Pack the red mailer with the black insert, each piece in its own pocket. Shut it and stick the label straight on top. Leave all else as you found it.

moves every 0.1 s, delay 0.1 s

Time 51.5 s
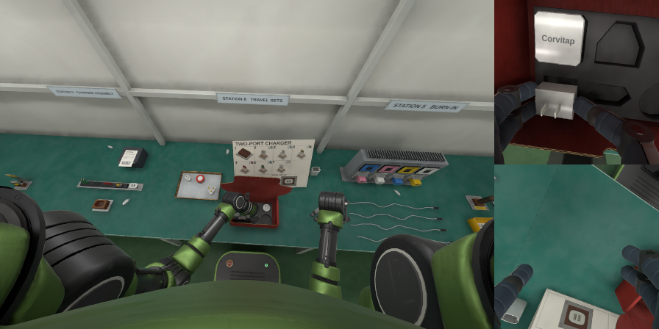C560 R590708308500600500415500448093t500444645i512555647m488555647e551653216 L502740311492600500599508493035t500504642i512452647m488452647e445657243

L498512500502502504500
L499512499
L499511499
hold
hold
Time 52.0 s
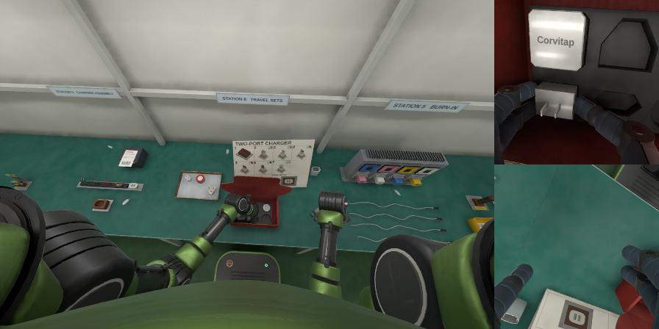C560 R590708308500600500415500448093t500444645i512555647m488555647e551653216 L501745311487599503599513491035t500504642i512452647m488452647e446657244

L500501500
hold
hold
hold
Lt500506503i500496500m500496500
Lt500510504i500494500m500494500
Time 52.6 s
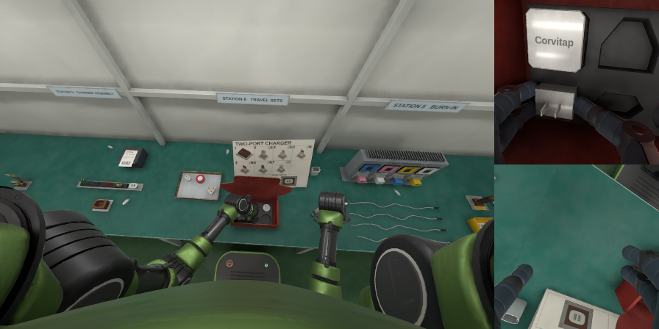C560 R590708308500600500415500448093t500444645i512555647m488555647e551653216 L501746311487599503599513491035t500504643i512452647m488452647e446657245

Lt500511504i500492499m500493499
Lt500511504i500495500m500496500
Lt500511504i500501500m500501500
Lt500509503
Lt500508503
Lt500507503i500502500
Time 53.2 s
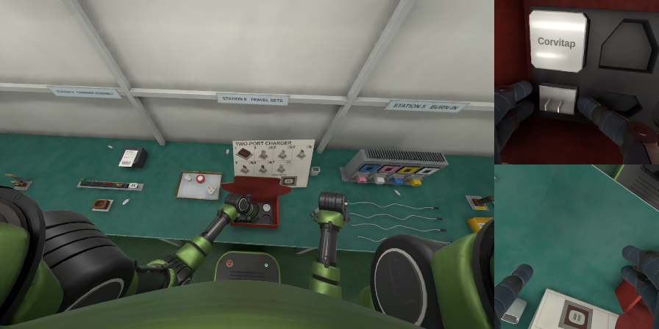C560 R590708309500600500415500448093t500444645i512555647m488555647e551653216 L501745312487599503599513491046t500510645i512446647m488447647e446657245

Lt500505502m500501500
Lt500504502
Lt500502502
Lt500501502
hold
Lt500501501
L498501498t500502500
L498492498t500503499
L498480498
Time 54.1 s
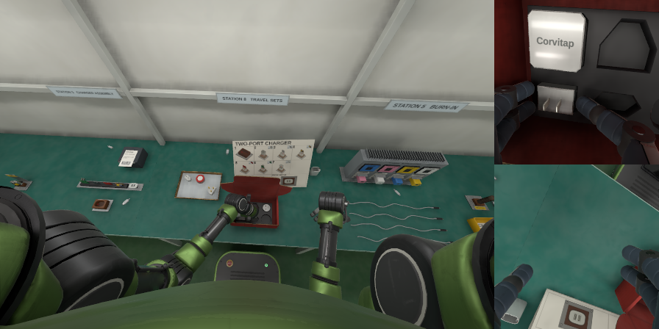C560 R590708309500600500415500448093t500444645i512555647m488555647e551653216 L501745311487599503599513491043t500509645i512448647m488448647e446657245

L499463499t500501499
L497453499t500498500
L483453497500499500500t500496500m500499500
L466461496500497499500i500499500
L448474496500496499500
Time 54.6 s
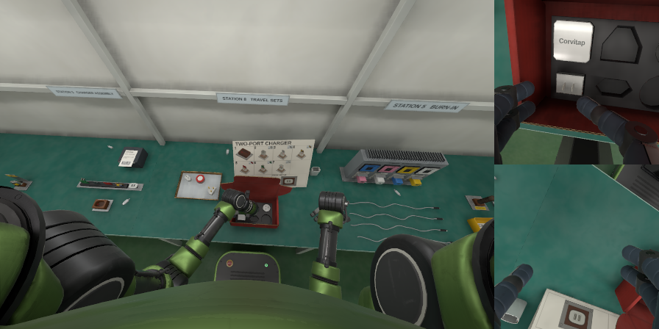C560 R590708308500600500415500448093t500444645i512555647m488555647e551653216 L499731311487599503599513492043t500508644i512448647m488448647e443656241

L437486498500495499500
L431494503500494499500t500499500
L430499510500494499500
L431502519500494499500
L434504527500494500500
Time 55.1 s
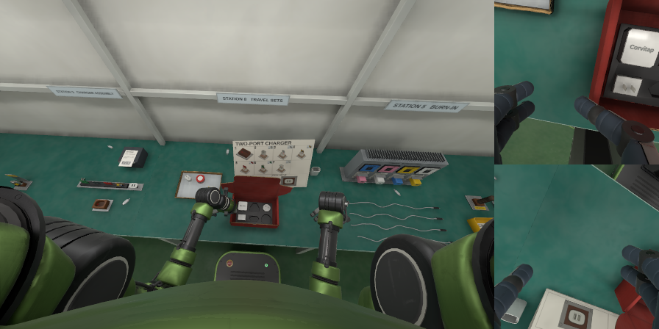C560 R590708309500600500415500448093t500444645i512555647m488555647e551653216 L477726312489599502599511498042t500506644i512447647m488448647e443655229

L437505536500494500500
L442506544500494500500
L449506552500494499500
L457507558499493499500
L467506564499493499500
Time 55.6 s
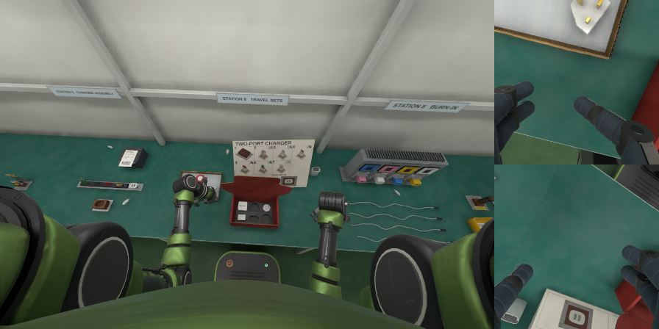C560 R590708308500600500415500448093t500444645i512555647m488555647e551653216 L452728328491600501599509507041t500506644i512447647m488448647e448656240

L476506567500494500500
L482505570500494500500
L485505570500494499500
L487506568500494499500
L489507563500494499500
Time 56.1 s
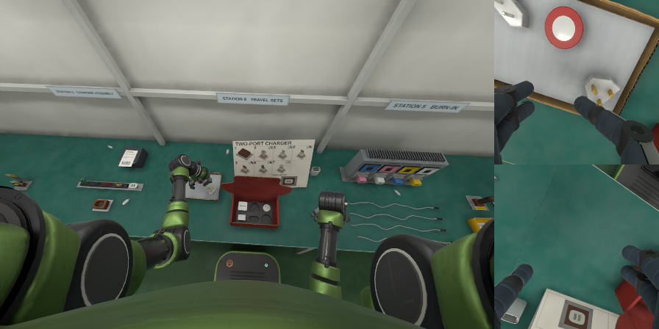C560 R590708308500600500415500448093t500444645i512555647m488555647e551653216 L443731355493600499599508515041t500506644i512447647m488448647e444654267

L492512547
L495516531
L497514514501499500500
hold
hold
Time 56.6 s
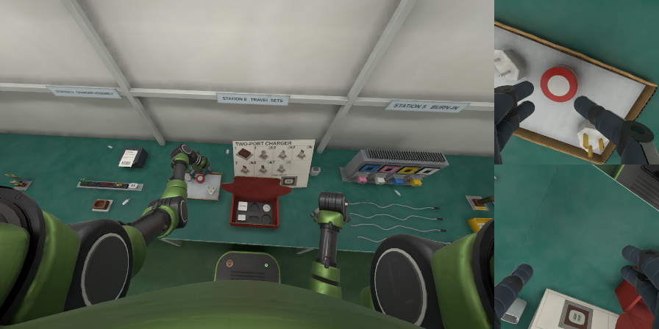C560 R590708308500600500415500448093t500444645i512555647m488555647e551653215 L441737370493600498598507520041t500506644i512447647m488448647e441646288

hold
hold
hold
hold
hold
Lt500503501i500490500m500490500
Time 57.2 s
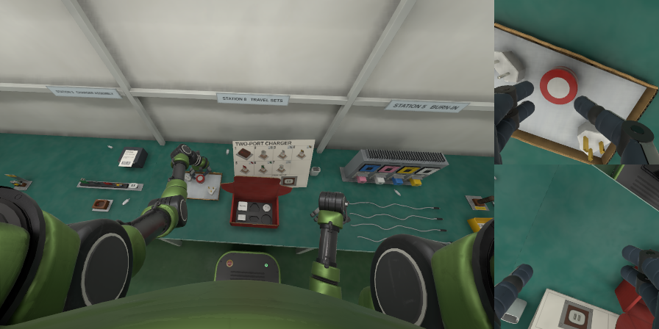C560 R590708308500600500415500448093t500444645i512555647m488555647e551653216 L441737371493600499598507520041t500506644i512447647m488448647e441646289

hold
hold
hold
hold
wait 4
L501507500
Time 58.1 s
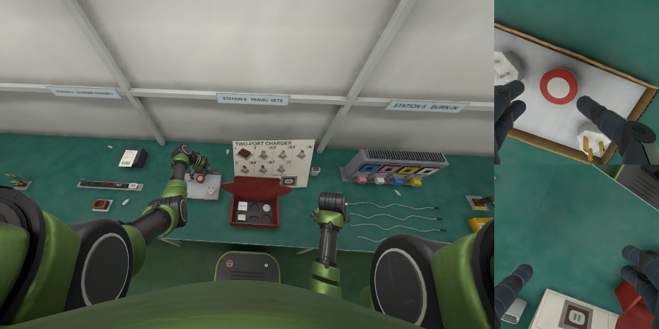C560 R590708308500600500415500448093t500444645i512555647m488555647e551653216 L441737371493600499598507520054t500509645i512438647m488438647e441646289

L502514501
L502519501500500499500
L502520501
L501519500
L500518500
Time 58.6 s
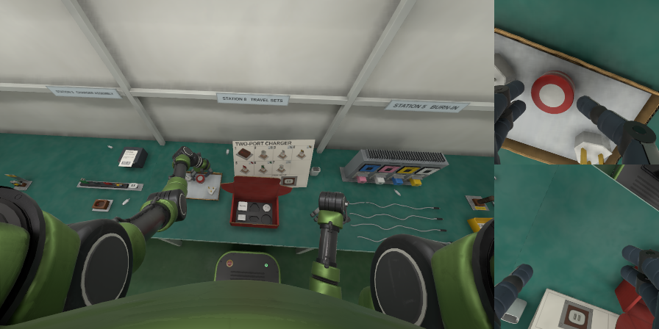C560 R590708308500600500415500448093t500444645i512555647m488555647e551653216 L441743371494600499598506520054t500509645i512438647m488438647e440644293

L500512499
L500506499
hold
hold
hold
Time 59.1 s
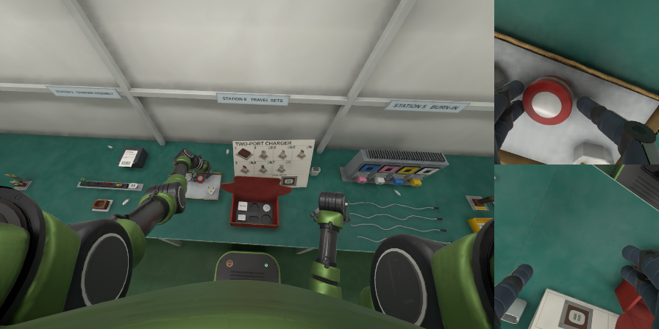C560 R590708308500600500415500448093t500444645i512555647m488555647e551653215 L441747371494600499598506520054t500509645i512438647m488438647e439641298

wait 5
Lt500494497i500504500m500504500
L501499499
Lt500495498i500504500m500504500
Li500504500m500504500
Lt500497499i500504500m500505500
Li500504500
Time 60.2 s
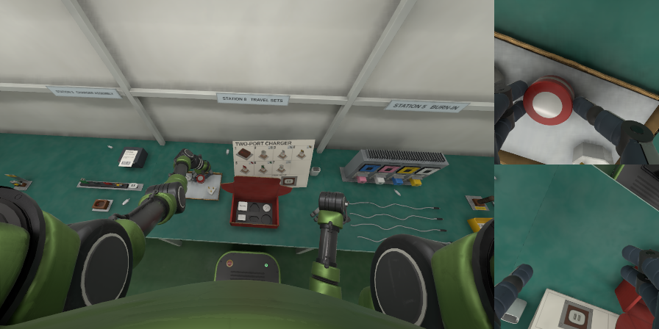C560 R590708308500600500415500448093t500444645i512555647m488555647e551653215 L441747371494600499598506520046t500504643i512442647m488441647e439641298

Lt500495498i500505500
Lt500494497i500506500
Lt500493497i500507501m500504501
Lt500493496i500509501
hold
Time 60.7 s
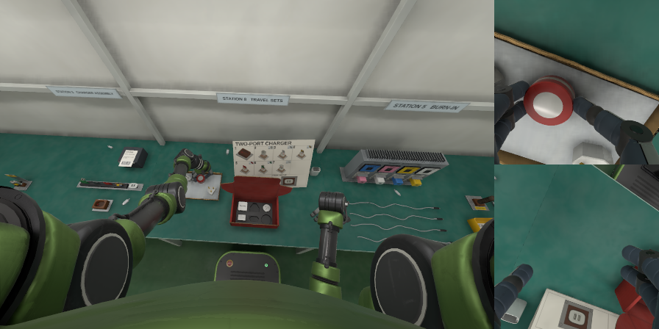C560 R590708308500600500415500448093t500444645i512555647m488555647e551653215 L441747371494600499598506520044t500504643i512443647m488442647e439641298

hold
L500488499
L500476498t500500501i500505500
L501463493502503500500
L503457484504508500500i500507501
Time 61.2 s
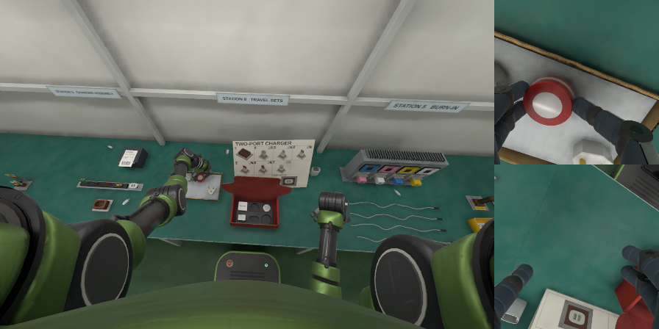C560 R590708308500600500415500448093t500444645i512555647m488555647e551653215 L441745371494600499598506520044t500504643i512443647m488442647e440642295

L505461467506522501500t500497499i500508501
L508469451507535502500t500494497i500509501
L510478437507546503500t500493496
L511483430507552504500
L512486428507554506500
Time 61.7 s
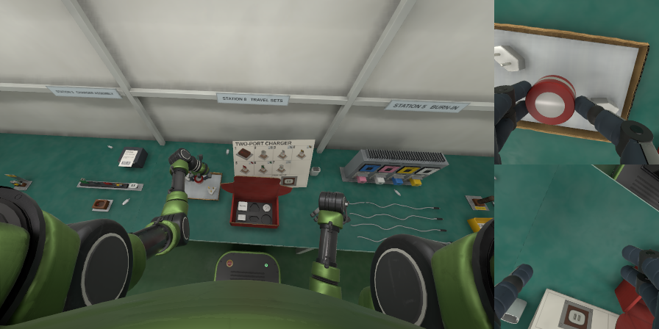C560 R590708308500600500415500448093t500444645i512555647m488555647e551653216 L443731359494599508599507490044t500505644i512445647m488443647e443653274

L513487429507555507500
L515488433506554509500
L519489438506553510500
L528490443507553509500
L538491447508554508500
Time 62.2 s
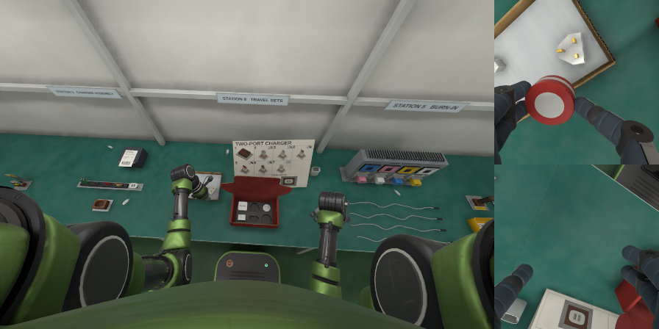C560 R590708308500600500415500448093t500444645i512555647m488555647e551653216 L448726334495597523567520428044t500505644i512445647m488443647e448657248

L548492452507556507500
L554493458507557506500
L559495464506558505500
L562496469505558505500
L562497477504558505500
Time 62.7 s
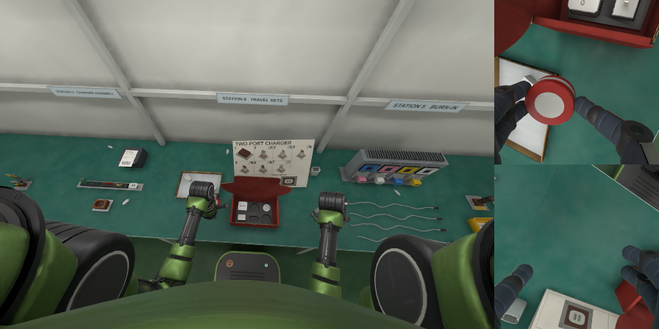C560 R590708309500600500415500448093t500444645i512555647m488555647e551653216 L466723316507594533498533406044t500505644i512445647m488443647e444655231

L562498485504559507500
L563499492504560508500
L566500496503561509500
L570500499503560511500
L572501500503557513500
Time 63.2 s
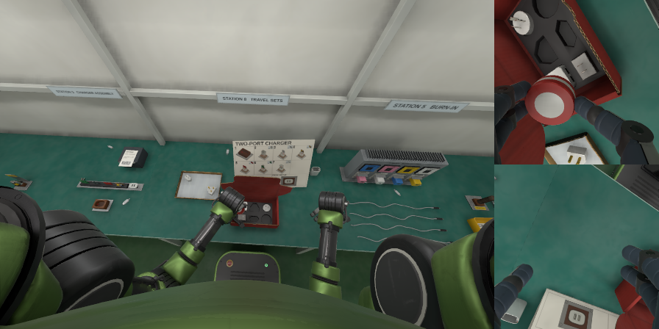C560 R590708309500600500415500448093t500444645i512555647m488555647e551653216 L491723310522594526428534439044t500505644i512445647m488443647e441656237

L569502501503553514500
L562505500501547513500
L548512500498535511500
L533520500496522509500
L518529500493510509500
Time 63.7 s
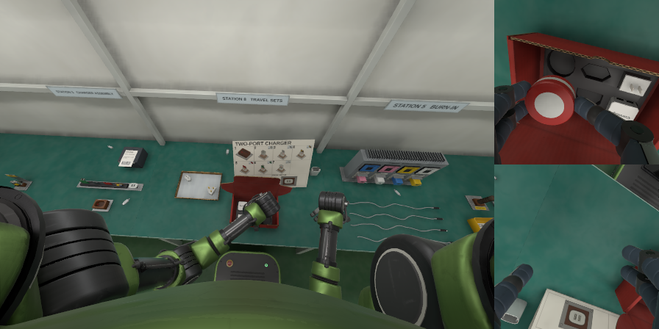C560 R590708308500600500415500448093t500444645i512555647m488555647e551653216 L517725310519597513402519501044t500505644i512445647m488443647e454656252

L508533501491503509500
L503534500491500508500
L500530500493499506500
L499521499496499503500
L499511499498499501500
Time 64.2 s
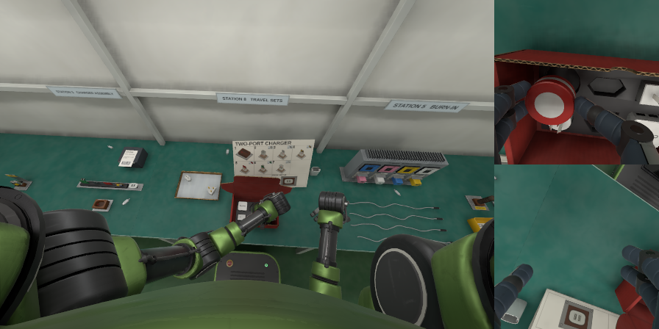C560 R590708308500600500415500448093t500444645i512555647m488555647e551653216 L521737310508600501401508508044t500505644i512445647m488443647e467654260

hold
hold
hold
hold
hold
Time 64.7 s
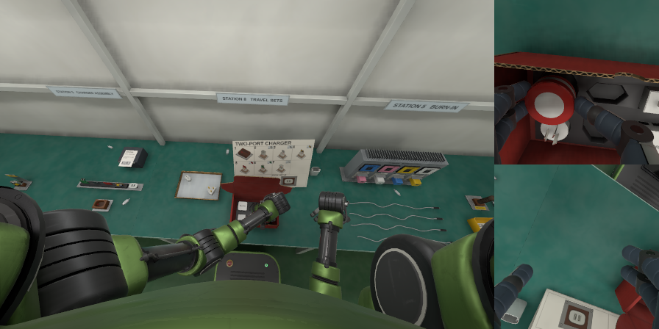C560 R590708308500600500415500448093t500444645i512555647m488555647e551653216 L521740310507600499401507507044t500505644i512445647m488443647e469653262

hold
hold
L499500500
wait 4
L500503497501500501500
L500506495501500502500
L500509495501500502500
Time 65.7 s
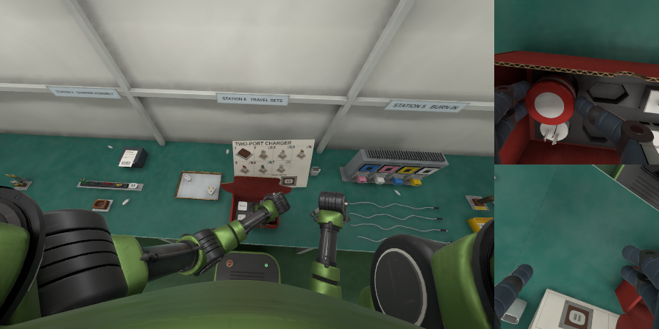C560 R590708308500600500415500448093t500444645i512555647m488555647e551653216 L521741310506600500400506507044t500505644i512445647m488443647e469653262

L499510496
L499510497
L499509498
L500506499
hold
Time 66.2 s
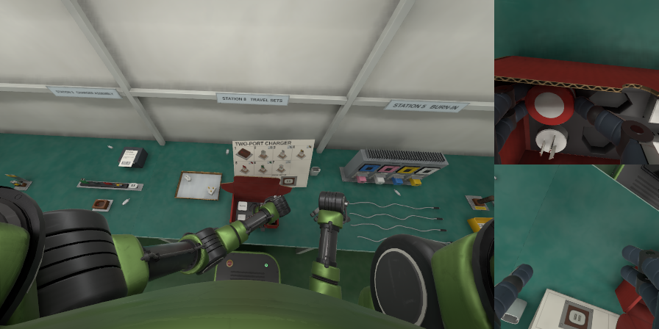C560 R590708308500600500415500448093t500444645i512555647m488555647e551653216 L521744309505600500400505507044t500505644i512445647m488443647e471652263

hold
Lt500497499i500503500
Lt500495498
Lt500494497i500504500
Lt500501501i500497500m500496500
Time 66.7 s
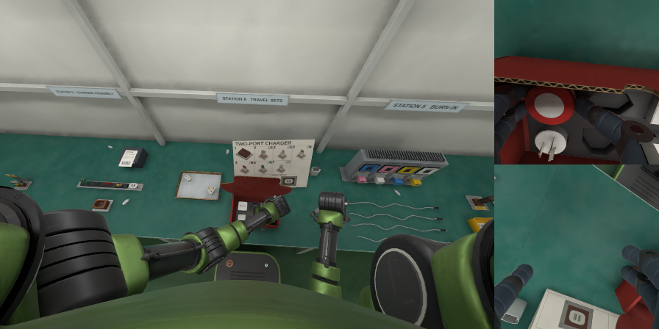C560 R590708308500600500415500448093t500444645i512555647m488555647e551653216 L521745309505600500400505507044t500505644i512444647m488443647e471652263

Lt500506503
Lt500510504i500497500m500496500
Lt500510504i500497500
L499500499t500504501i500497500m500499500
Lt500501500i500498500m500501500
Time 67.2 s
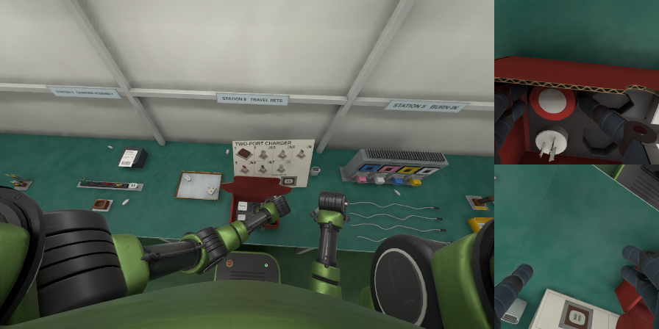C560 R590708308500600500415500448093t500444645i512555647m488555647e551653216 L521745309505600500400505507055t500512647i512441647m488439647e471652263

Lt500498498
Lt500496498
Lt500495498
hold
Lt500499500
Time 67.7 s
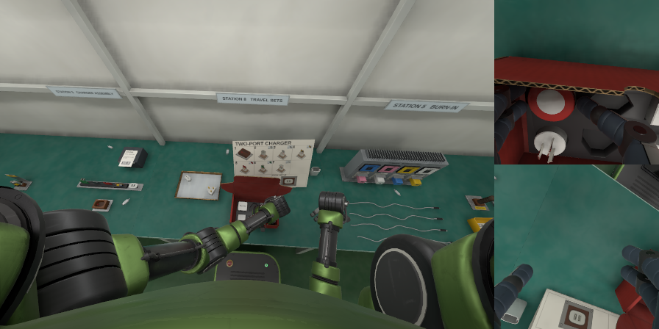C560 R590708308500600500415500448093t500444645i512555647m488555647e551653216 L521745309505600500400505507051t500508645i512440647m488440647e471652263

Lt500501501
Lt500502501
Lm500500499
hold
L499498499
L499489499m500499500
L499477499
L499463499501501499500
L496453500502502498500
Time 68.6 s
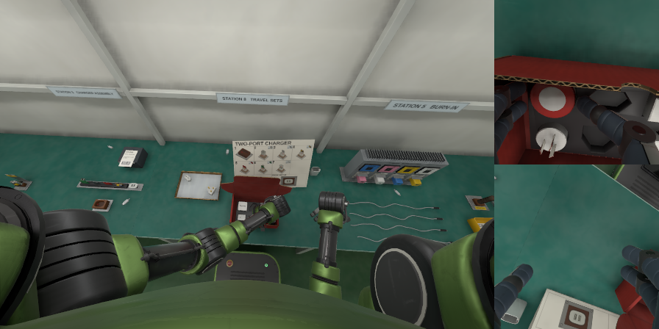C560 R590708308500600500415500448093t500444645i512555647m488555647e551653216 L521743309505600500400505507052t500509645i512440647m488439647e470653262

L484454503503504498500
L468460508504505498500
L452474513504506501500
L440485517503506503500
L433493519503507504500
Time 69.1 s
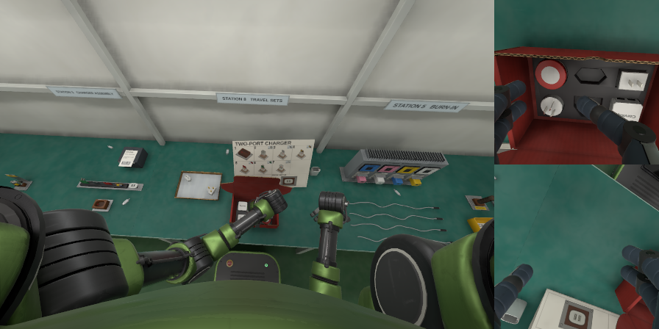C560 R590708308500600500415500448093t500444645i512555647m488555647e551653216 L514727311507600504401507513052t500509645i512439647m488439647e459656256

L431497519504508503500
L430498519505510502500
L430499519505510502500
L430499519506510501500
L430499519506509502500
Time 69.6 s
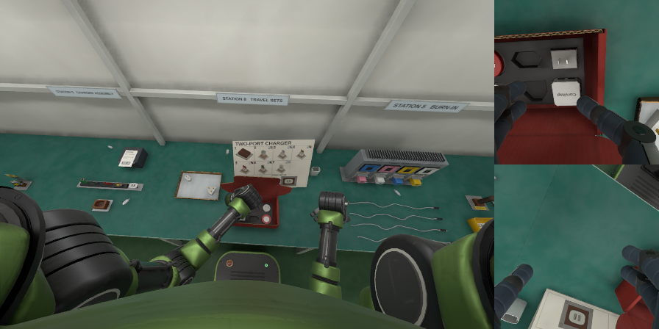C560 R590708308500600500415500448093t500444645i512555647m488555647e551653216 L488725319505600507403503524052t500509645i512439647m488439647e447657246

L431500522506510502500
L434501526506510502500
L443506536506510502500
L454511546506510502500
L468516553506510503500
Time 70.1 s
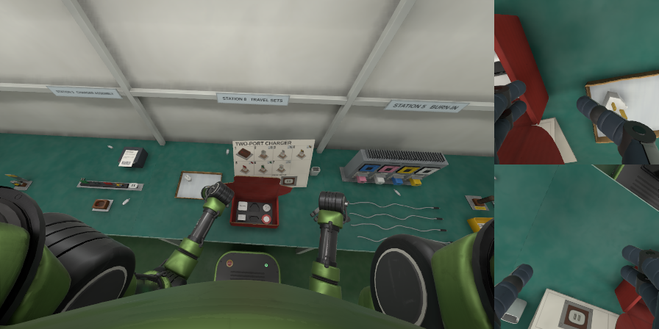C560 R590708309500600500415500448093t500444645i512555647m488555647e551653216 L462726330505599513407500537052t500509645i512439647m488439647e444656237

L480520554506509502500
L489523543505507502500
L495524528503504501500
L498518514
hold
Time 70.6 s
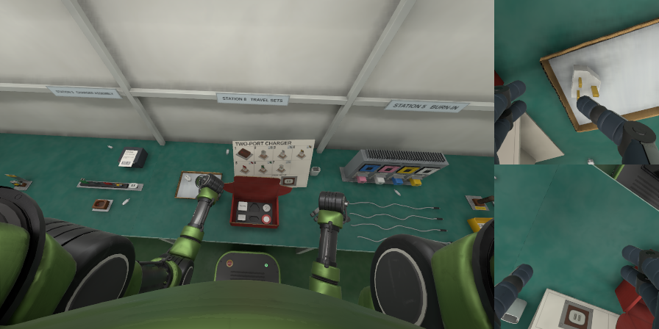C560 R590708308500600500415500448093t500444645i512555647m488555647e551653216 L454733348505598519412495546052t500509645i512439647m488439647e448657247

L500504501
L500501500
hold
hold
Lt500511500i500510500m500509500
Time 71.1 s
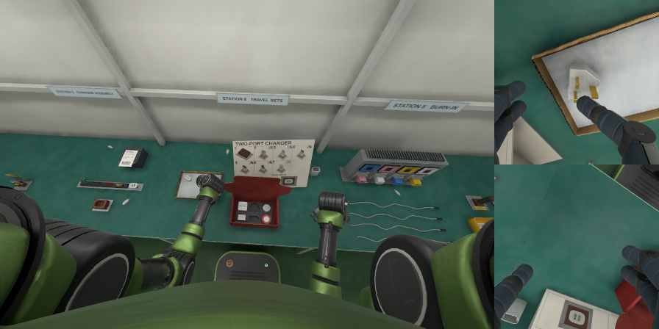C560 R590708308500600500415500448093t500444645i512555647m488555647e551653216 L454736349505598519412495547052t500509645i512439647m488439647e448657250

Lt500519501i500525502m500525502
Lt500528504m500525502
Lt500530502i500518502m500519502
Lt500529500i500517501m500517501
Lt500522497i500517500m500517500
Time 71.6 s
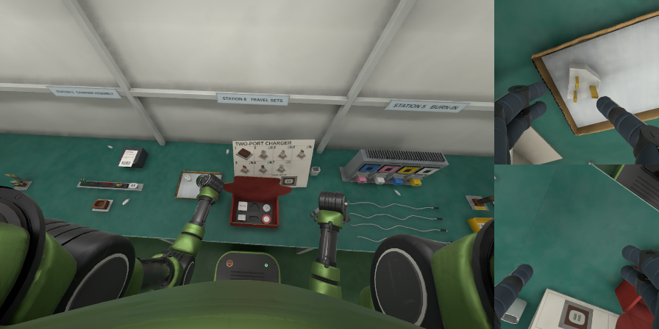C560 R590708308500600500415500448093t500444645i512555647m488555647e551653216 L454736349505598520412495547056t500535648i512462649m488462649e448657250

Li500517499m500517499
Li500517498m500517498
Li500515498m500515498
Li500511498m500511498
hold
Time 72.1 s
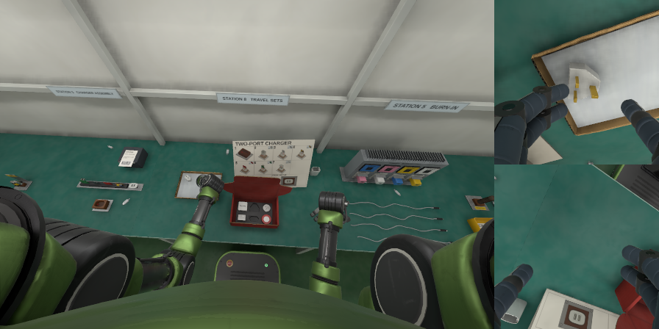C560 R590708308500600500415500448093t500444645i512555647m488555647e551653216 L454736349505598519412495547054t500557646i512486648m488486648e448657250

hold
hold
L504507498
L508514496
L509519496
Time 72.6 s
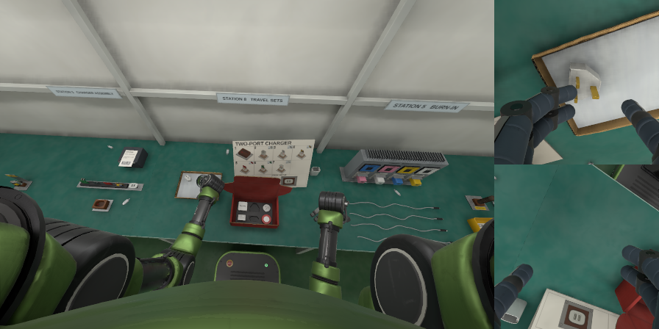C560 R590708308500600500415500448093t500444645i512555647m488555647e551653216 L454737349505598520412495547048t500557646i512492647m488492647e448657250

L507521496
L504521497
L502520498
L501514499500500500500
hold
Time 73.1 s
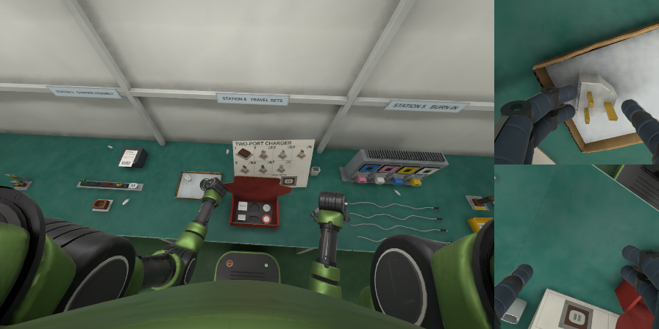C560 R590708308500600500415500448093t500444645i512555647m488555647e551653216 L456745348504598519412495547048t500557646i512492647m488492647e449657253

hold
hold
hold
Lt500492501i500504498m500504498
hold
Lt500492500i500504498m500504498
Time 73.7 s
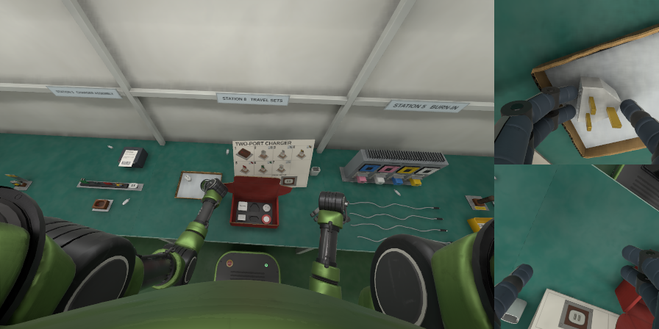C560 R590708308500600500415500448093t500444645i512555647m488555647e551653216 L456747348504598519412495547043t500554646i512493646m488493646e449657254

Lt500495499i500503498m500503498
Lt500495499i500504497m500504497
Lt500493499i500505497m500505497
Lt500491500i500506497m500506497
Lt500488500i500507496m500507496
hold
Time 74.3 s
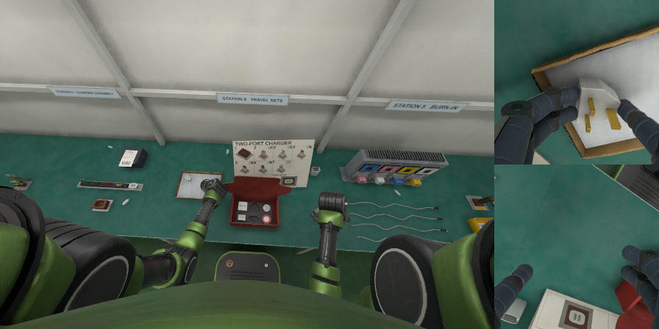C560 R590708308500600500415500448093t500444645i512555647m488555647e551653216 L456747348504598519412495547038t500550645i512495644m488495644e450657253

hold
L499489499
L500477499
L501463494
L504455487
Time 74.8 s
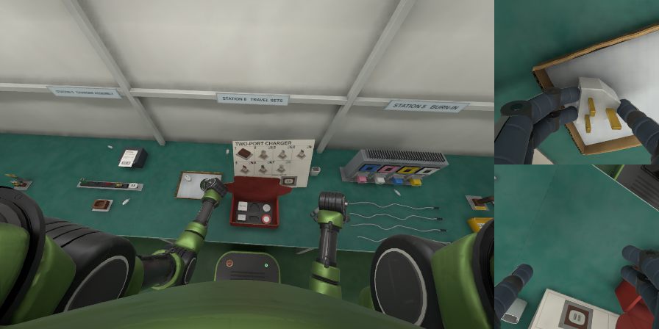C560 R590708308500600500415500448093t500444645i512555647m488555647e551653216 L456744348504598519412495547037t500550645i512495643m488496643e449657252

L510455472
L516461457
L521468445
L526473442
L535479448
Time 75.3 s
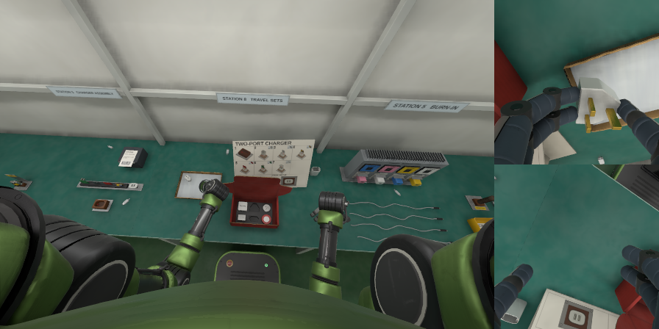C560 R590708308500600500415500448093t500444645i512555647m488555647e551653216 L460728337504598520412495547037t500550645i512495643m488496643e445656239

L545484458499503500500
L552491473499514500500
L556496485498528500500
L559500492497542501500
L562501495497551501500
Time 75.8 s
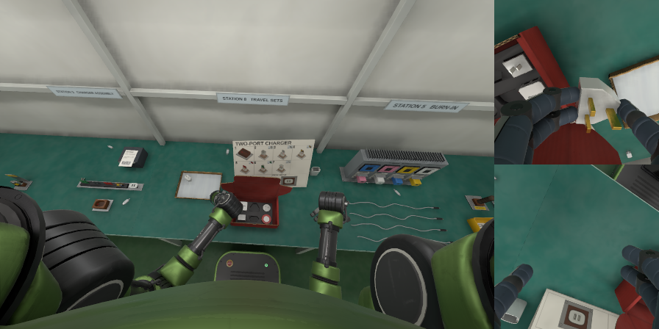C560 R590708309500600500415500448093t500444645i512555647m488555647e551653216 L477723322506598518418494557037t500550645i512495643m488495643e438655234

L564501496498555500500
L564501497500556498500
L559503498501554497500
L551506498502548497500
L539513499502536497500
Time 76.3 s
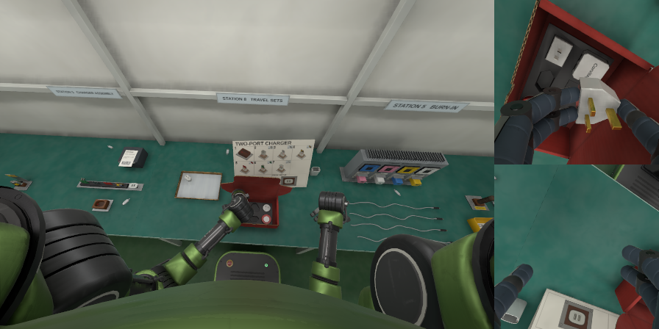C560 R590708309500600500415500448093t500444645i512555647m488555647e551653216 L501723320515599508474496597037t500550645i512495643m488495643e439656238

L527521499501522498500
L515529499501511498500
L507534499
L502534500
L500531499
